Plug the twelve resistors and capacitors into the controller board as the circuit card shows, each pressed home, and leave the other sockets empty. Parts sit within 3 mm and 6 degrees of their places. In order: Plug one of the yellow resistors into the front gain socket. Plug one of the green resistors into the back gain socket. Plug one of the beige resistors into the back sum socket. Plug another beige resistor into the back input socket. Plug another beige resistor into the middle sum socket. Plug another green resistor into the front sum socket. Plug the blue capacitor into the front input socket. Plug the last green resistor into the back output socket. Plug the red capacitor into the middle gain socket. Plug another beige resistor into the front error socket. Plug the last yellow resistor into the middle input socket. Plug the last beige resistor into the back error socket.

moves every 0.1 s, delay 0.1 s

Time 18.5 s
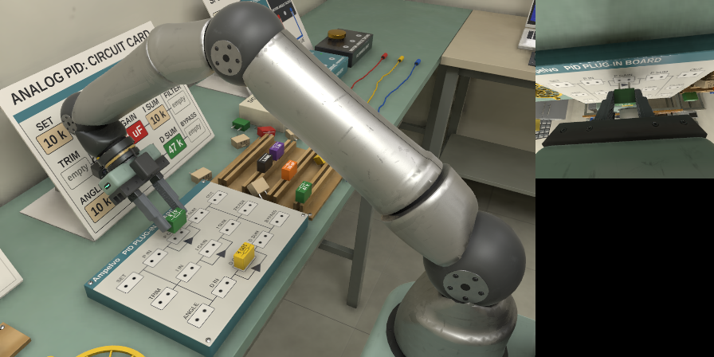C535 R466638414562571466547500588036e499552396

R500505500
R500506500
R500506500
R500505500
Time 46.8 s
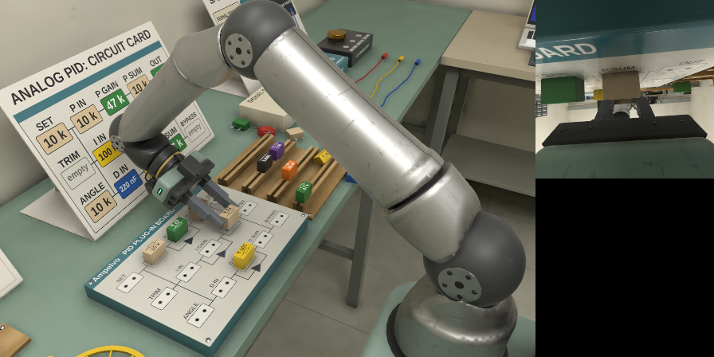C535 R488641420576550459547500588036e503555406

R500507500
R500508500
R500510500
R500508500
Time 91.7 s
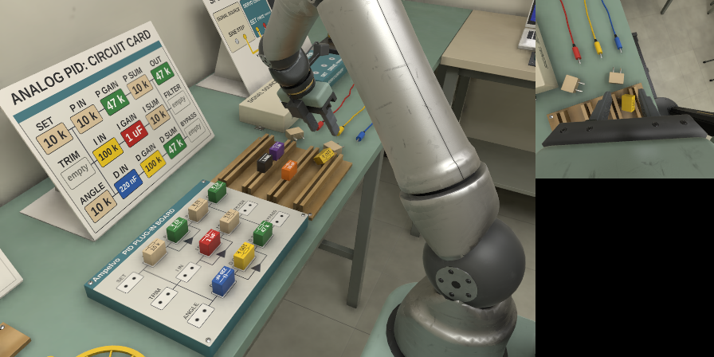C535 R540636491543587525567488427048e526533403

R507515513508506505500
R502511505
hold
R499502500
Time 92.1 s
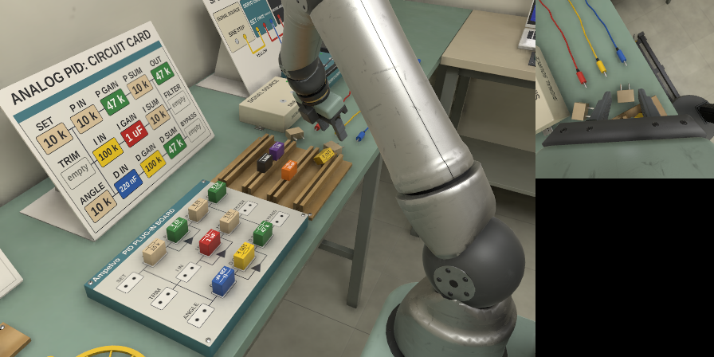C535 R543641496539587531561500421048e525536406

hold
hold
hold
R500507500
R501514500
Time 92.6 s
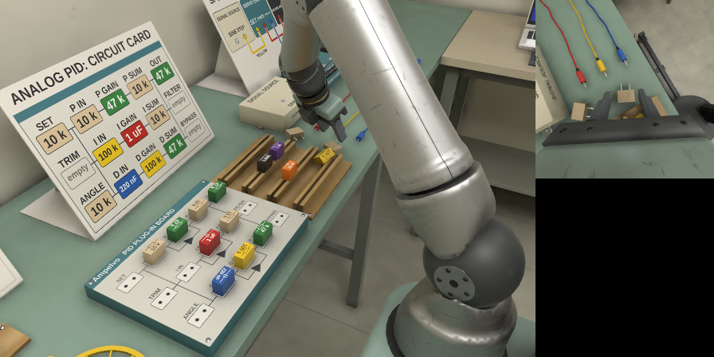C535 R543641496539587531562500421048e524536406

R501518500
R500517500
R499513500
R500508500
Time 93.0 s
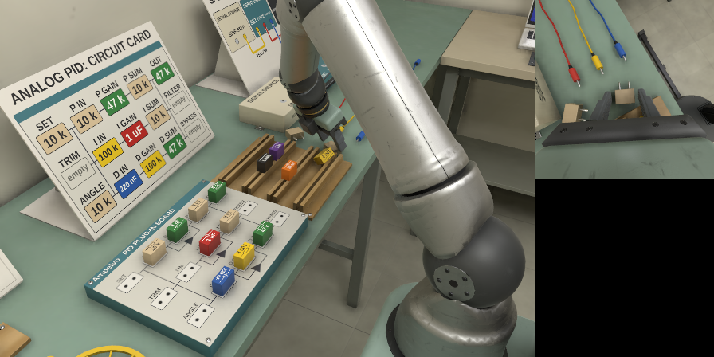C535 R543649496539587531562500421048e522540409

hold
hold
R499500500500500500460
R499500500500500500460
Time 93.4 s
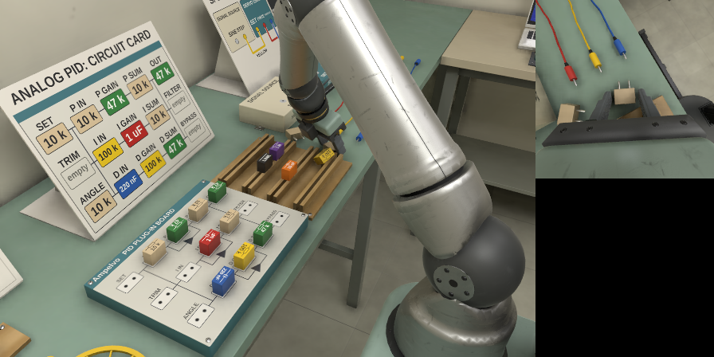C535 R543650496539587531562500421045e521540409

R500501500500500500464
hold
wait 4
R500492499
R499481497499499499500
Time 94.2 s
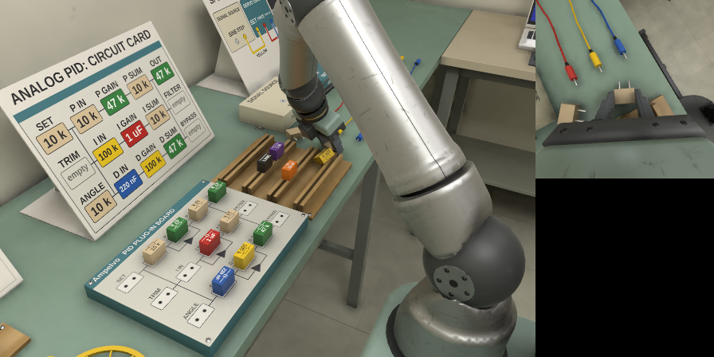C535 R543649496539587531562500421036e522539409

R494467487495496497500
R488458477491492494500
R483459464487488491500
R479466455483485490500
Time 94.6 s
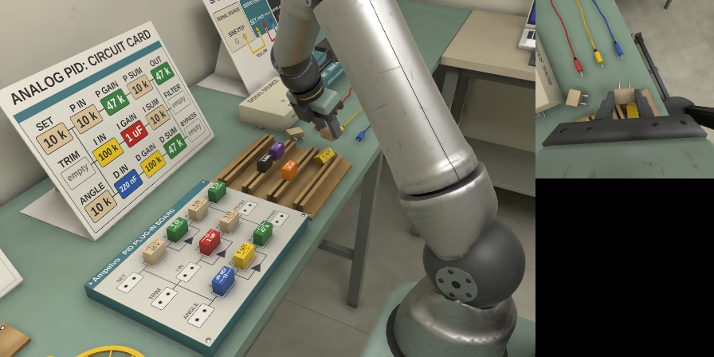C535 R538633486543587525570485430036e527530398

R476474450480484489500
R475480447479483489500
R473484445478482490500
R473487444477482490500
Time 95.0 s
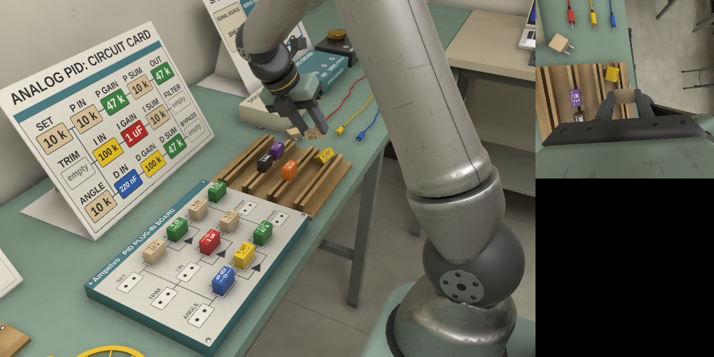C535 R527623463551585511581457460036e530524388

R473491444476483491500
R472494443475483492500
R472495443474483493500
R472497444474483494500
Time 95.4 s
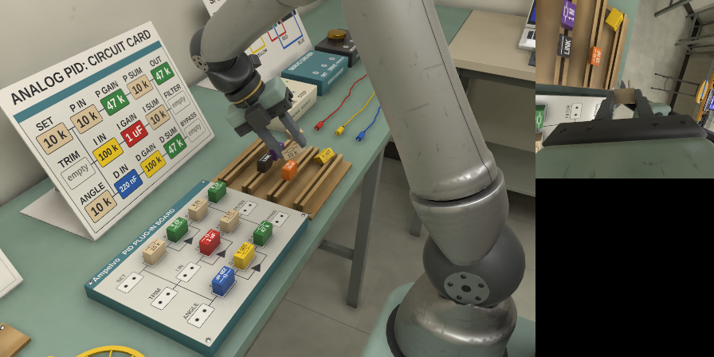C535 R514619438560580496580440502036e529524383

R473499443473484495500
R473501442473484496500
R472504443473484497500
R472505443472485498500
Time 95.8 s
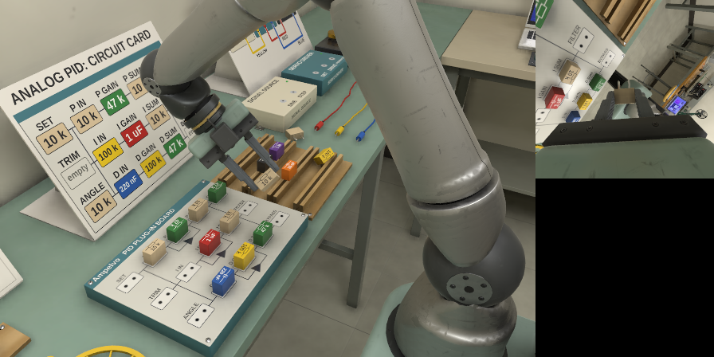C535 R502619413568571482570445545036e523526381

R473507443471486499500
R473510443472487499500
R473514444472488500500
R473517446472489501500e474522506
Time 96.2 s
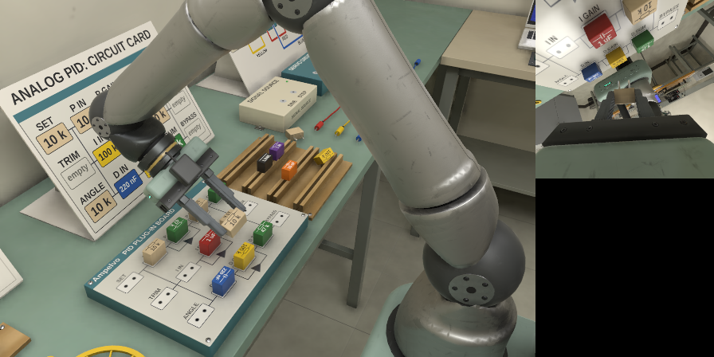C535 R489623388574560468557471577036e513533381

R477521452475491502500
R481525460479493502500
R488524474487496501500
R494520488494499500500
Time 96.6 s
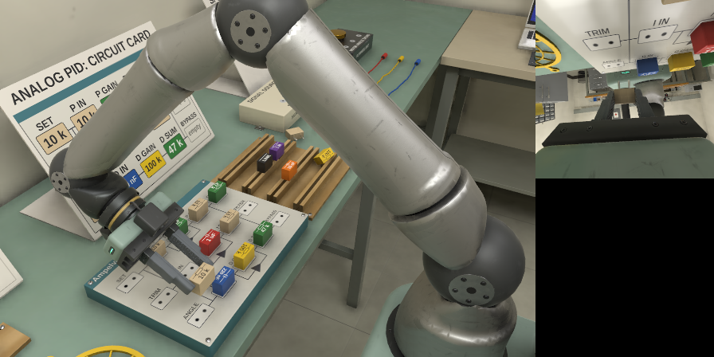C535 R481633372577551460547497588036e502543383

R498512495497500501500
R499507499
R500504500500500500500
R500503500
